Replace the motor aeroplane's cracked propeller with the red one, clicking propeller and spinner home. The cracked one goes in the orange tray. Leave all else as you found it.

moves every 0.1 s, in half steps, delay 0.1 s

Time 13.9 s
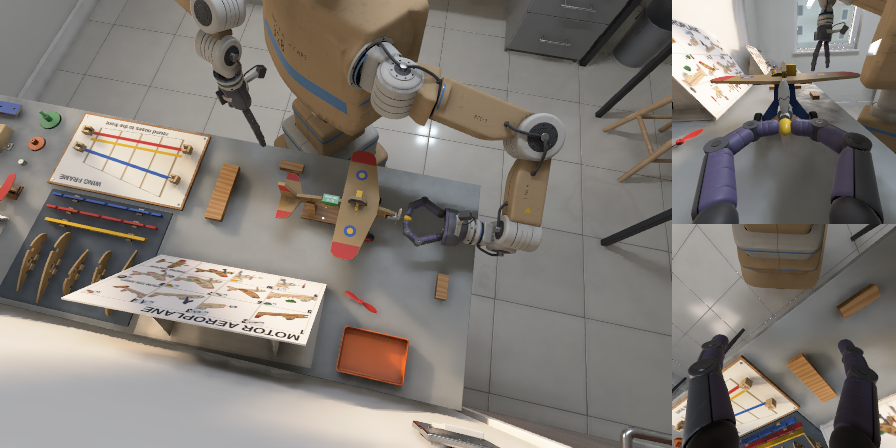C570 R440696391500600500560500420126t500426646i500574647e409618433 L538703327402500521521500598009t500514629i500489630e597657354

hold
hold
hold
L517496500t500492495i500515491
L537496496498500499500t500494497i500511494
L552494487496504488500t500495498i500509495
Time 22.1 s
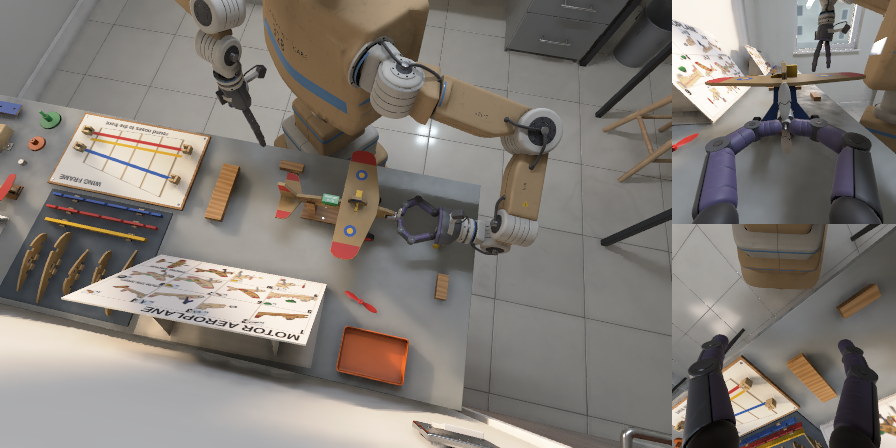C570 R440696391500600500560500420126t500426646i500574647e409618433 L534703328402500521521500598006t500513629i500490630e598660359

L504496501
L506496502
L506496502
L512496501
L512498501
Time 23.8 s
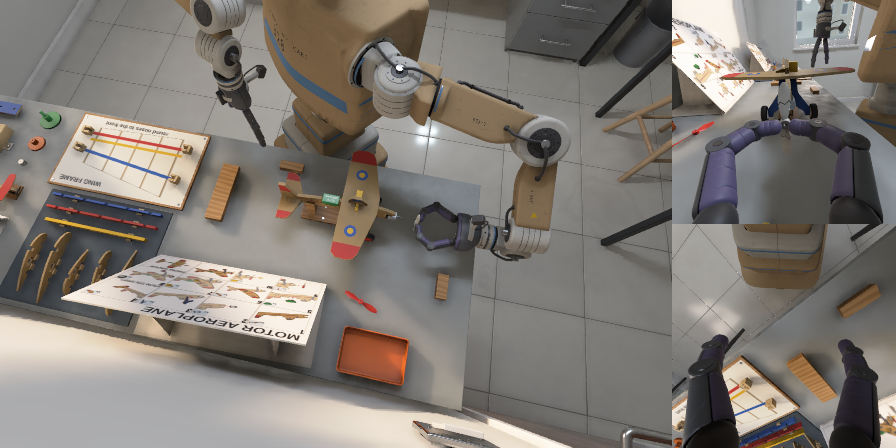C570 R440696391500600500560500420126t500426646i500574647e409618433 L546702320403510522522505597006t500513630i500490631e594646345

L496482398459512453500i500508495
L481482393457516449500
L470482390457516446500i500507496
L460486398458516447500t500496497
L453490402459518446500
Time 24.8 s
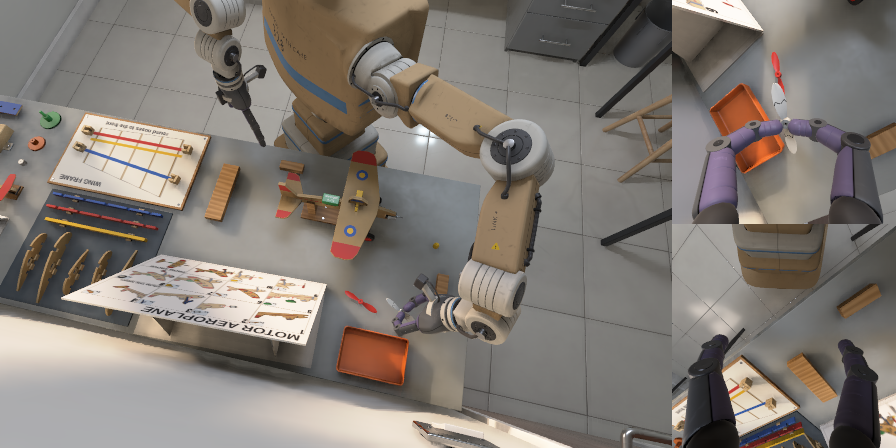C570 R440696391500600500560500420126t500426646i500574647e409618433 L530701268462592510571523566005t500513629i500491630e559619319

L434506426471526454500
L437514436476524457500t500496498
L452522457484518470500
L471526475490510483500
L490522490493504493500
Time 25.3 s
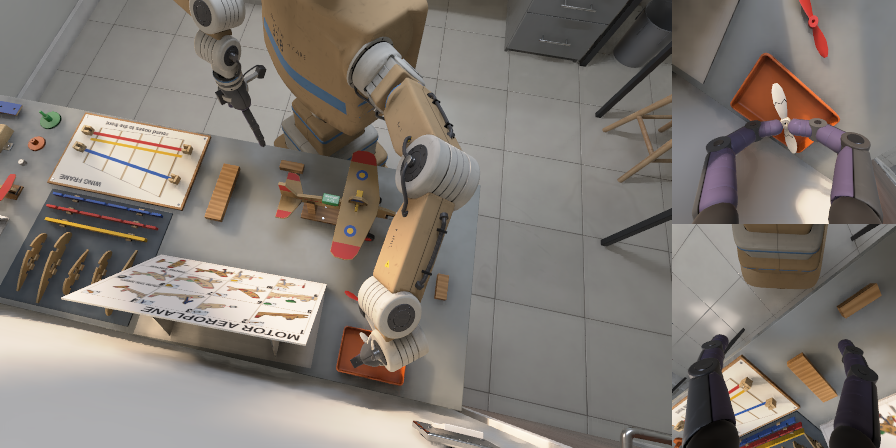C570 R440696391500600500560500420126t500426646i500574647e409618433 L516706252497600497588504547005t500513629i500491630e530619311

L497514501
L499508504
L499502504
L501498503499500502500
L501496503
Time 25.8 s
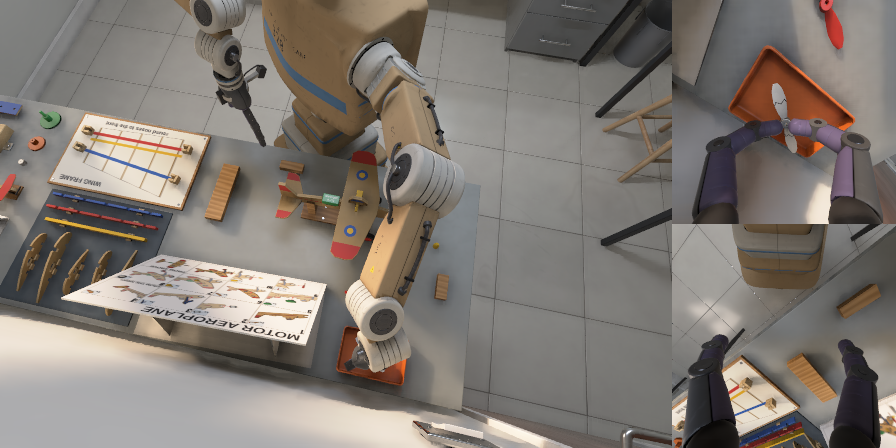C570 R440696391500600500560500420126t500426646i500574647e409618433 L515710251499600494588504546005t500513630i500491630e530620311

hold
hold
hold
L509506504501500498500
L517516507
L515528506501502498500
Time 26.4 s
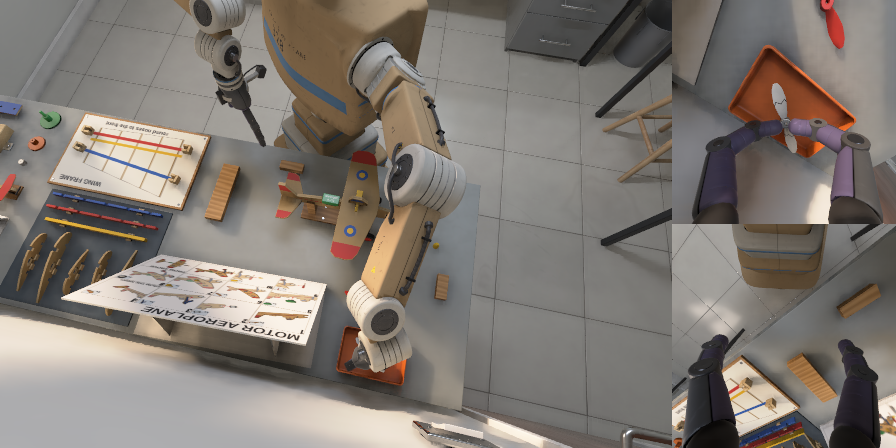C570 R440696391500600500560500420126t500426646i500574647e409618433 L516711251499600495588503547006t500513630i500491630e531621310

L508534506
L502528504
L499518504
L501508503
L502504504
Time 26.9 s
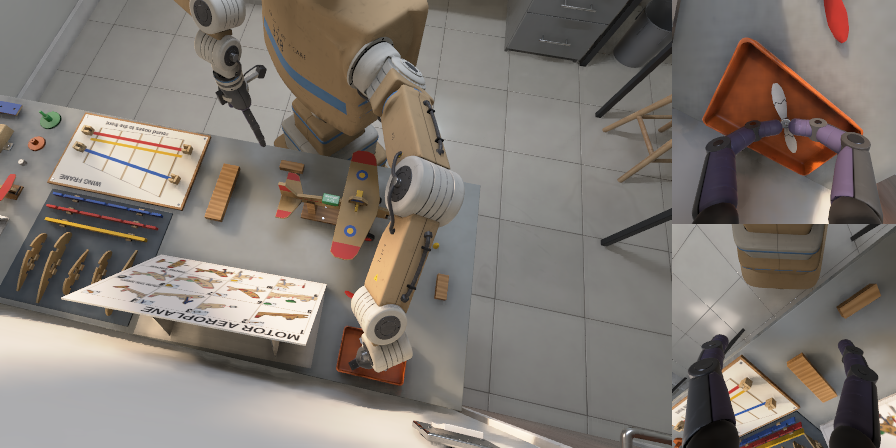C570 R440696391500600500560500420126t500426646i500574647e409618433 L518719251499600495589503546006t500513630i500491630e531625309

hold
hold
Lt500496498i500506497
Lt500499499i500502499
Lt500501500i500499500
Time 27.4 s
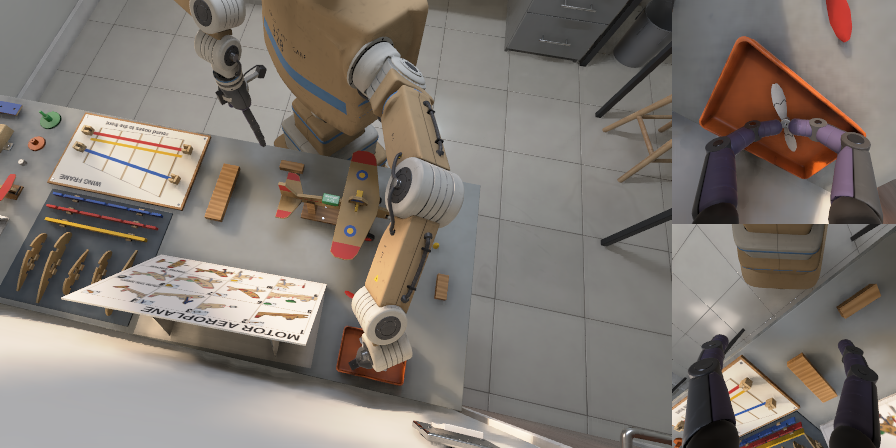C570 R440696391500600500560500420126t500426646i500574647e409618433 L518719251499600495589503546006t500513630i500490631e531625309

Lt500504500i500497500
L499496504t500506500i500494500
Lt500507500i500490500
Lt500504500i500492500
hold
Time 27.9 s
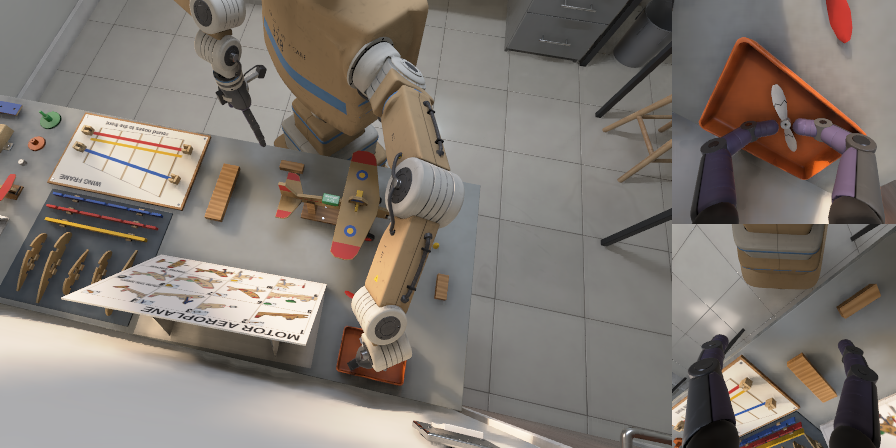C570 R440696391500600500560500420126t500426646i500574647e409618433 L518720251499600495589503546020t500520630i500483630e531625309

hold
hold
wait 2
L501484503
L501468503
L501448506
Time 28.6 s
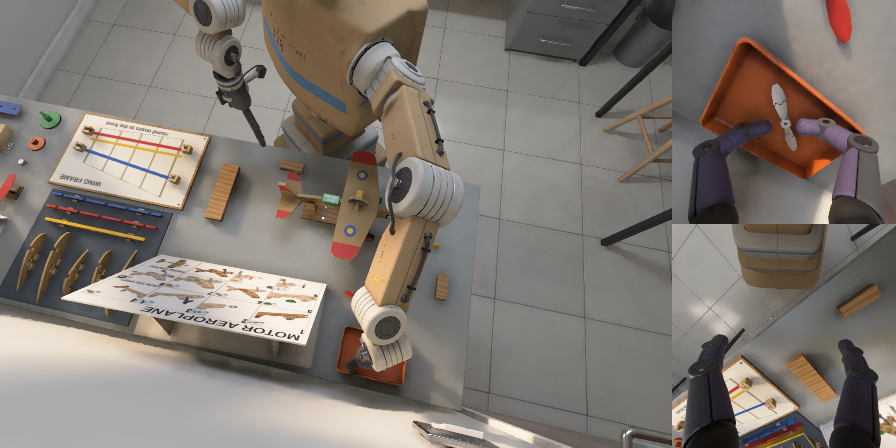C570 R440696391500600500560500420126t500426646i500574647e409618433 L518718251499600495589503546024t500521630i500480631e531624309

L500432510501498498500
L498432528502492497500
L495446547502486494500
L496468567502474497500
L495490579504464505500
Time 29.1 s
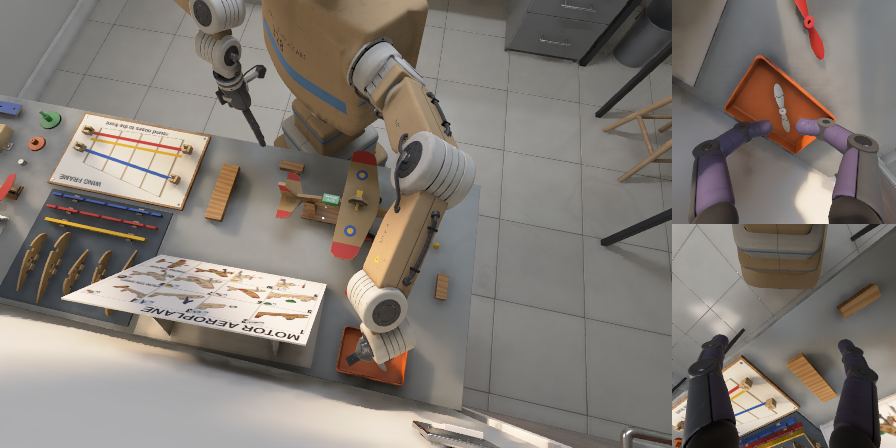C570 R440696391500600500560500420126t500426646i500574647e409618433 L517703258502600496585501553024t500521630i500480631e535612315

L495502579504458515500
L490508571505454518500
L482508565505460506500
L478510557506470492500
L482520541505482489500
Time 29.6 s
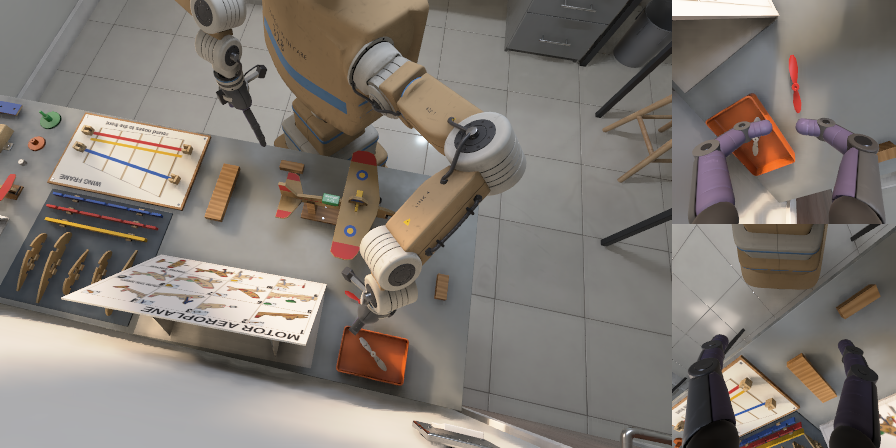C570 R441696391500600500560500420126t500426646i500574647e409618433 L514705276495600498560505580024t500521630i500480631e550613318

L491532523503492492500
L498530511
L501520506
L502510504
L501506503500500500500
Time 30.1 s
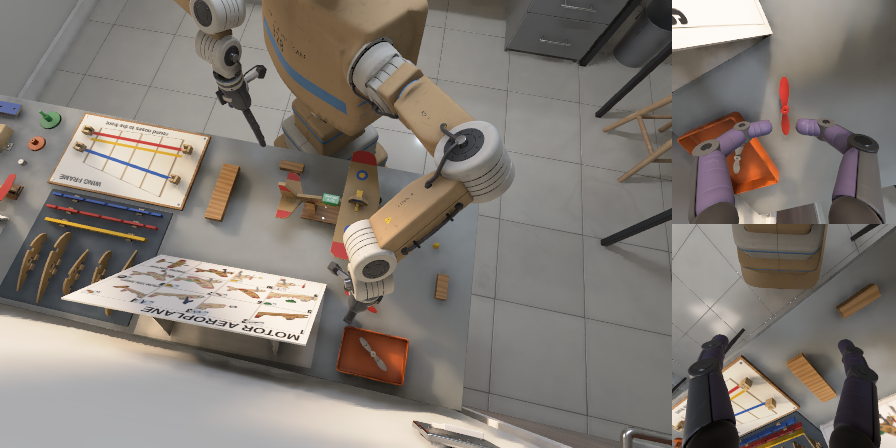C570 R440696391500600500560500420126t500426646i500574647e409618433 L512712281500600500555500584024t500521630i500480631e548616316

hold
hold
hold
hold
hold
L501512503
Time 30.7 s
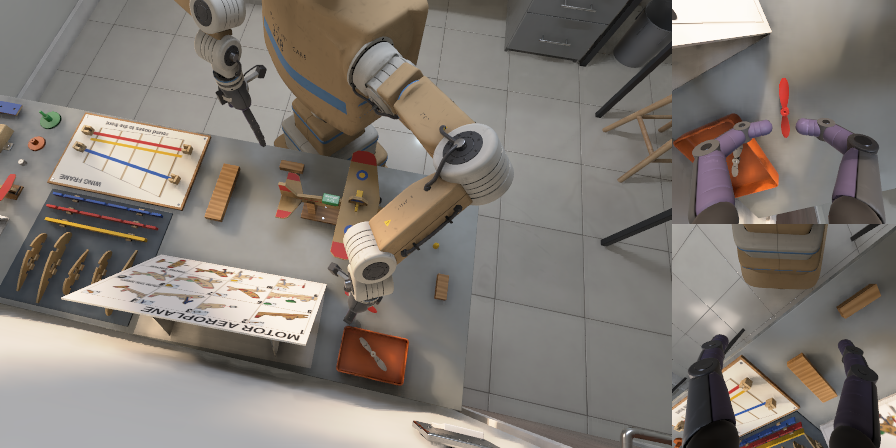C570 R440696391500600500560500420126t500426646i500574647e409618433 L512713281500600500555500584024t500521630i500480631e547616315

L501528503
L502530504
L502524504
L499514504
L499506504
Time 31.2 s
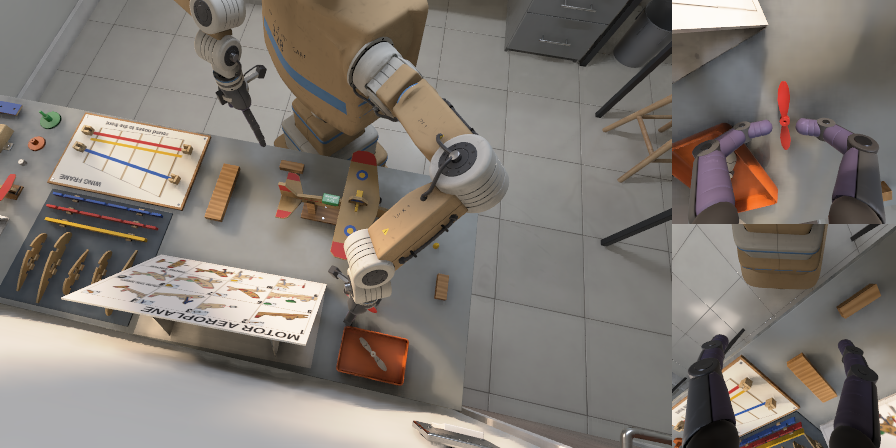C570 R440696391500600500560500420126t500426646i500574647e409618433 L512720281500600500555500584024t500521630i500480631e547620313

L501500503
hold
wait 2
Lt500494500i500505500
hold
Li500505500
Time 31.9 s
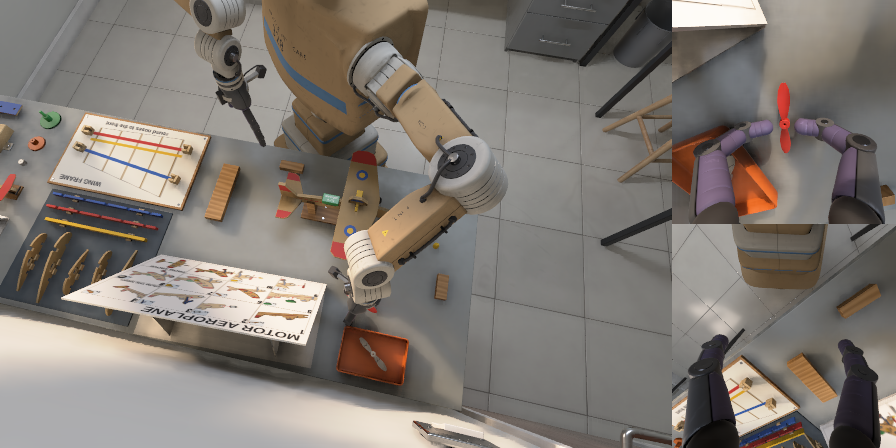C570 R440696391500600500560500420126t500426646i500574647e409618433 L512721281500600500555500584017t500516630i500483631e547620313

Lt500498500i500505500
Lt500498500i500505500
Lt500498500i500505500
Lt500497500
Lt500500499i500502499
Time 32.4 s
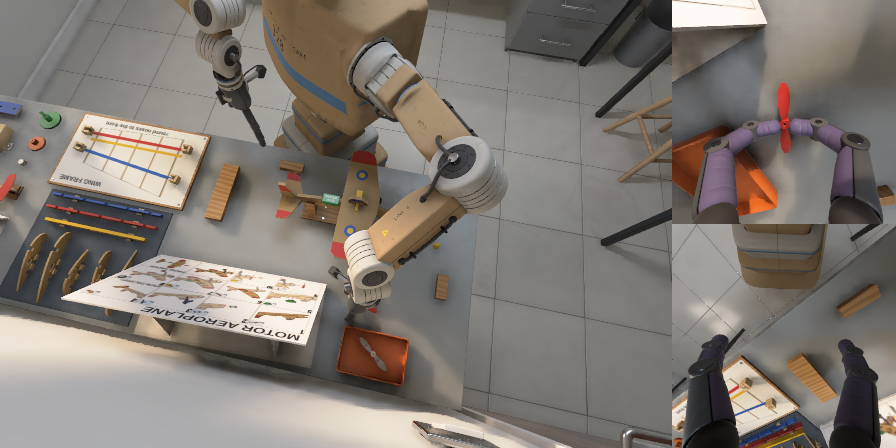C570 R440696391500600500560500420126t500426646i500574647e409618433 L512721281500600500555500584007t500513630i500489631e547620313

Lt500498498i500505497
L501498503
Lt500497499i500505498
Lt500496499i500506498
Lt500496498i500506497
Lt500495498i500508496
Lt500494497
L501494503i500509495
L501486503t500493497i500510495
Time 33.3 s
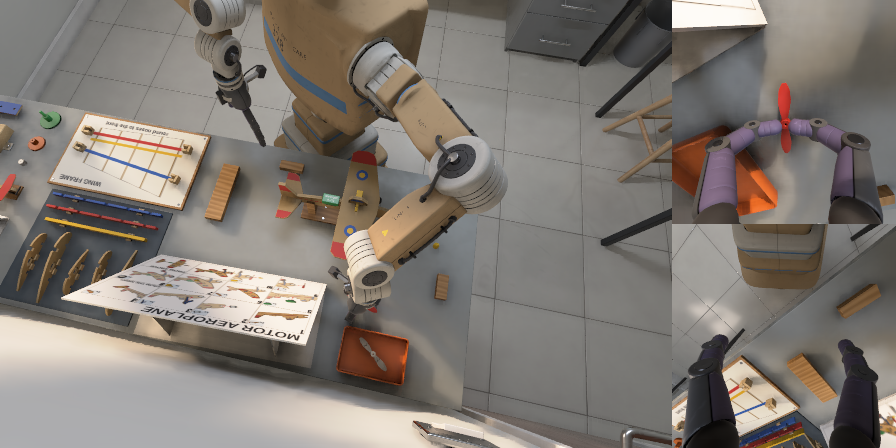C570 R440696391500600500560500420126t500426646i500574647e409618433 L512721281500600500555500584006t500513630i500490630e547620313

L501472503i500511494
L502454504i500510494
L512436508502498508500t500494497i500509495e526474522
L528420512505496521500t500495497
L542416516509496533500i500508496e590490549
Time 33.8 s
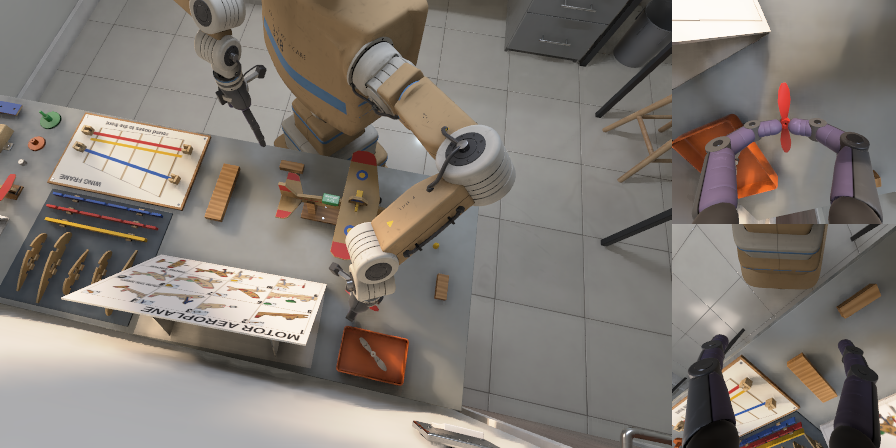C570 R440696391500600500560500420126t500426646i500574647e409618433 L514710281496600500554502584006t500513630i500490631e555615319

L555422523512496542500t500496497i500507496e595496560
L563432528515494549500i500506497e590500566
L567436536518492556500e587512571
L572450547521490562500t500497498i500505497e582530568
L570474557522490563500
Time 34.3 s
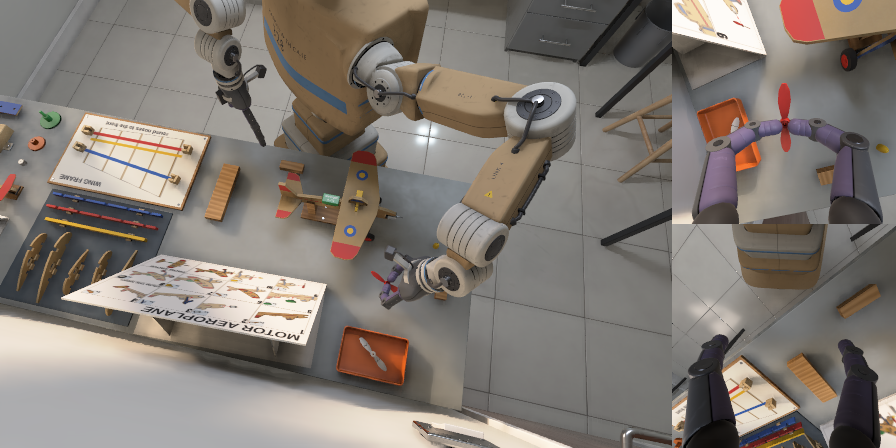C570 R440696391500600500560500420126t500426646i500574647e409618433 L528690288452587511545514588005t500512630i500490631e581618339

L563500567525492563500
L555526579528492562500
L549542589529490564500
L543546590532490560500
L537546588531494557500
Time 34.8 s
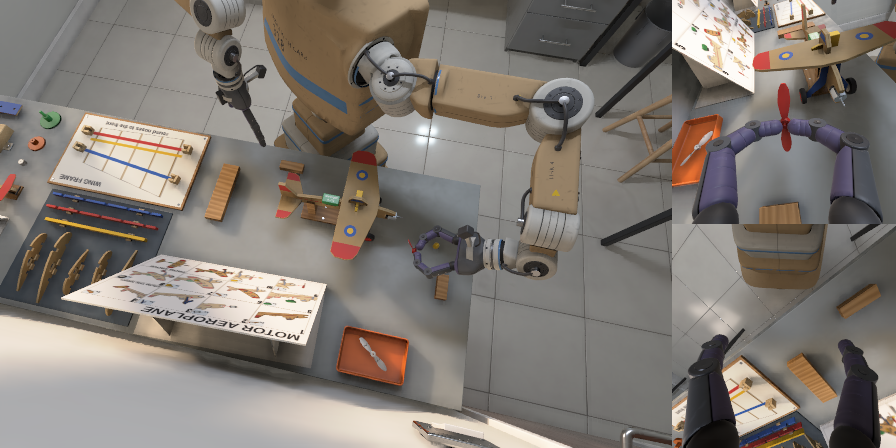C570 R440696391500600500560500420126t500426646i500574647e409618433 L542694308411540519526513596005t500512630i500491630e596638352

L526544583532496553500
L506536569525498541500
L483520546516500523500t500500501i500496502
L474508528508500510500
L484500513
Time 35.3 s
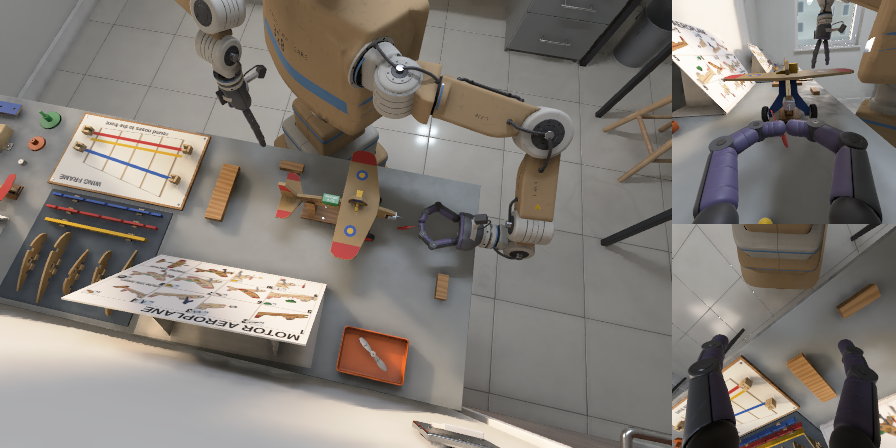C570 R440696391500600500560500420126t500426646i500574647e409618433 L544703325402500520520501598001t500510629i500493629e597652355

Lt500500501i500499501
L501498503
hold
L501496503t500501500i500499500
L510496500t500511500i500489500
